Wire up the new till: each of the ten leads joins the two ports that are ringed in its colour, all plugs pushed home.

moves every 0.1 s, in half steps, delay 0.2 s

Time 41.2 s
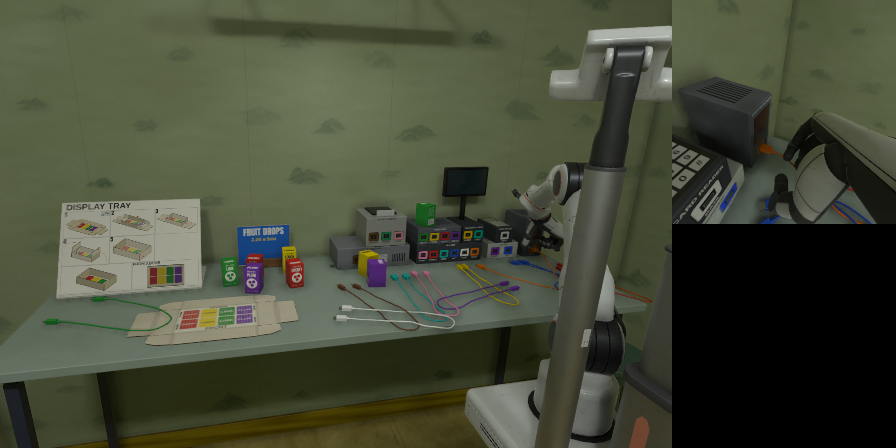C515 R686625618490591541597499525014t524542654i524592657m509562605r486557594l470556584e637536483

R409506459498482501500
R409510459498482501500
R410510461498482501500
R414512463498484501500
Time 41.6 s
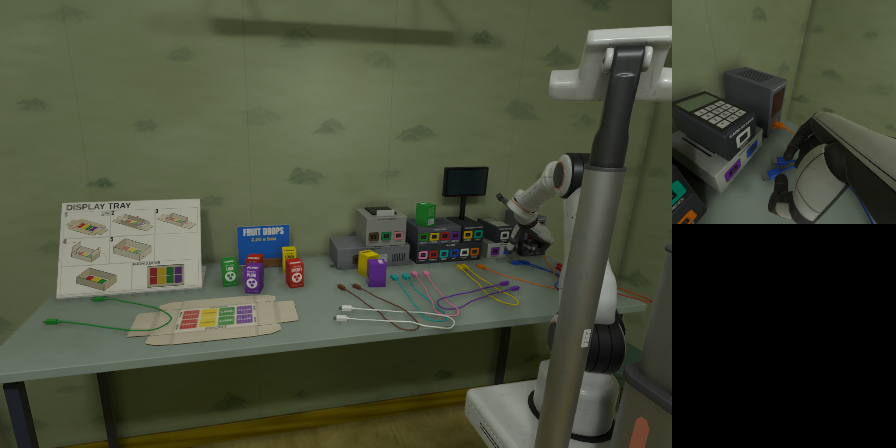C515 R666626610486591539593499537014t524542654i524592657m509562605r486557594l470556584e631530473

R418512465500484500500
R430514468502486499500
R442514474502488496500
R455514481502490496500
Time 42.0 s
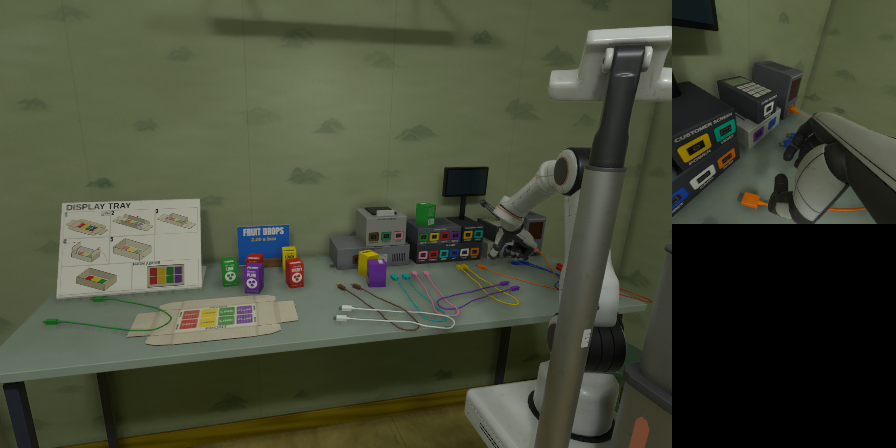C515 R647629601482591538588498548014t524542654i524592657m509562605r486557594l470556584e627527465

R468510487
R484506492500496500500
R496502495500498500500
hold
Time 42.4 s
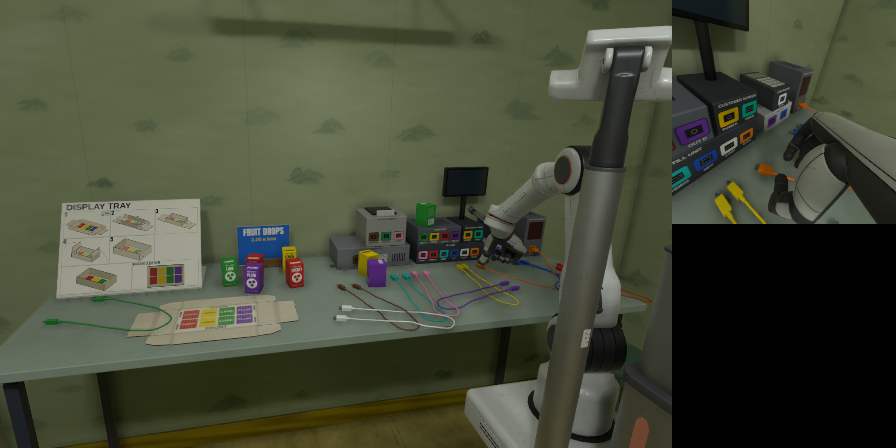C515 R636632597482591538584494553014t524542654i524592657m509562605r486557594l470556584e625526461

hold
hold
hold
hold
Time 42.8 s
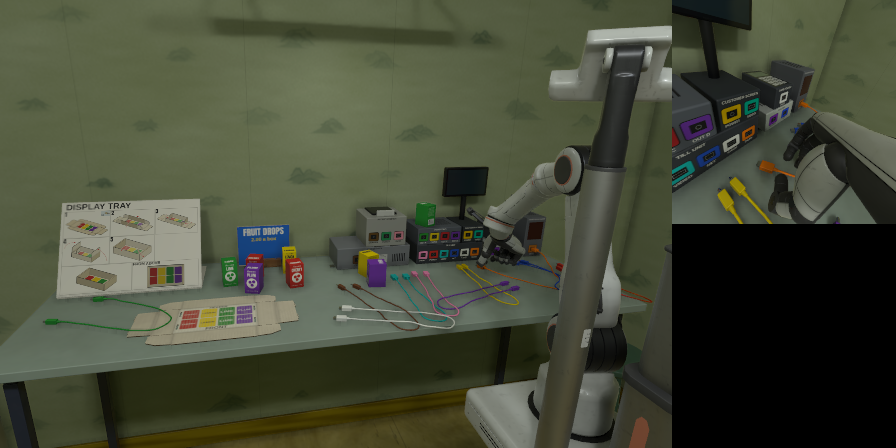C515 R636632597482591538584494554014t524542654i524592657m509562605r486557594l470556584e625526461

R503498500
hold
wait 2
R498508514
R496516528
